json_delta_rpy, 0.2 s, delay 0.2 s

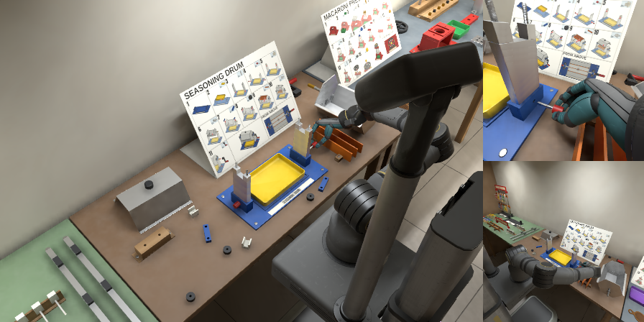R 393 -269 41, 0 61 -79, 100 0 0, 10, tips 13 27 104, 19 50 105, 5 50 106. Base. Camera -234 685 1116, 50 -48 -72, -70 -71 -1

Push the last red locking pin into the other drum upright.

{"arm": {"grip": 0.00}}
